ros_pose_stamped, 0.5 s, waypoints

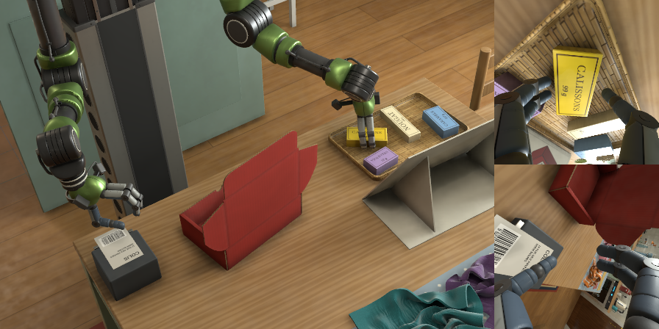R 474 -271 167, 53 53 -66, 41 53 75, 54, tips 0 -36 134, 12 35 135, -12 35 135. L 470 442 32, 9 11 -99, -75 66 0, 75, tips 0 47 146, 12 -46 147, -12 -46 147. Base. Camera 1532 -592 1293, -63 38 -68, 57 82 -7
right_pose: {position: {x: 0.4737, y: -0.2708, z: 0.1674}, orientation: {x: 0.312, y: 0.856, z: 0.373, w: 0.174}}
right_gripper: {position: 0.0545}
right_thumb: {thumb_x: 0.0000, thumb_y: -0.0364, thumb_z: 0.1339}
right_index: {index_x: 0.0115, index_y: 0.0352, index_z: 0.1346}
right_middle: {middle_x: -0.0115, middle_y: 0.0352, middle_z: 0.1346}
left_pose: {position: {x: 0.4696, y: 0.4422, z: 0.0316}, orientation: {x: -0.413, y: 0.908, z: 0.029, w: 0.064}}
left_gripper: {position: 0.0754}
left_thumb: {thumb_x: 0.0000, thumb_y: 0.0469, thumb_z: 0.1458}
left_index: {index_x: 0.0115, index_y: -0.0455, index_z: 0.1469}
left_middle: {middle_x: -0.0115, middle_y: -0.0457, middle_z: 0.1468}
base: {forward: 0.0000, left: 0.0000, turn_left: 0.000}

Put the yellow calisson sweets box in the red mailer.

right_pose: {position: {x: 0.4735, y: -0.2710, z: 0.1674}, orientation: {x: 0.312, y: 0.856, z: 0.373, w: 0.174}}
right_gripper: {position: 0.0547}
right_thumb: {thumb_x: 0.0000, thumb_y: -0.0367, thumb_z: 0.1332}
right_index: {index_x: 0.0115, index_y: 0.0354, index_z: 0.1347}
right_middle: {middle_x: -0.0115, middle_y: 0.0352, middle_z: 0.1347}
left_pose: {position: {x: 0.4694, y: 0.4422, z: 0.0267}, orientation: {x: -0.412, y: 0.908, z: 0.028, w: 0.064}}
left_gripper: {position: 0.0656}
left_thumb: {thumb_x: 0.0000, thumb_y: 0.0415, thumb_z: 0.1458}
left_index: {index_x: 0.0115, index_y: -0.0405, index_z: 0.1469}
left_middle: {middle_x: -0.0115, middle_y: -0.0407, middle_z: 0.1468}
base: {forward: 0.0000, left: -0.0001, turn_left: 0.000}
